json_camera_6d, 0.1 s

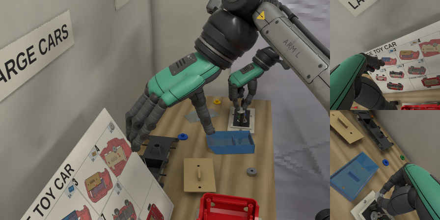R 233 -11 1133, 2 87 49, -99 9 -13, 0, tips 15 35 124, 16 55 126, 7 44 66, -10 41 59, -22 41 54. L 12 34 574, 3 87 50, 99 -10 12, 96, tips 15 12 123, 21 -106 124, 4 -106 125, -13 -107 122, -28 -104 102. Base. Camera 654, -3 -87 -50
{"right": {"position": [0.233, -0.011, 1.133], "rotation": [0.163, 0.484, -0.860, -0.987, 0.094, -0.134], "gripper": 0.000, "thumb": [0.015, 0.035, 0.124], "index": [0.016, 0.055, 0.126], "middle": [0.007, 0.044, 0.066], "ring": [-0.010, 0.041, 0.059], "little": [-0.022, 0.041, 0.054]}, "left": {"position": [0.012, 0.034, 0.574], "rotation": [-0.150, -0.486, 0.861, 0.988, -0.098, 0.117], "gripper": 0.096, "thumb": [0.015, 0.012, 0.123], "index": [0.021, -0.106, 0.124], "middle": [0.004, -0.106, 0.125], "ring": [-0.013, -0.107, 0.122], "little": [-0.028, -0.104, 0.102]}, "base": [0.000, 0.000, 0.000]}

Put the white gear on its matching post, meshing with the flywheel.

{"right": {"position": [0.239, -0.023, 1.154], "rotation": [0.007, 0.494, -0.869, -1.000, 0.017, 0.002], "gripper": 0.000, "thumb": [0.016, 0.041, 0.122], "index": [0.017, 0.050, 0.124], "middle": [0.007, 0.044, 0.066], "ring": [-0.011, 0.041, 0.059], "little": [-0.021, 0.040, 0.054]}, "left": {"position": [0.012, 0.034, 0.574], "rotation": [-0.150, -0.485, 0.861, 0.988, -0.098, 0.117], "gripper": 0.096, "thumb": [0.015, 0.012, 0.123], "index": [0.021, -0.106, 0.124], "middle": [0.004, -0.106, 0.125], "ring": [-0.013, -0.107, 0.122], "little": [-0.028, -0.104, 0.102]}, "base": [0.000, 0.000, 0.000]}
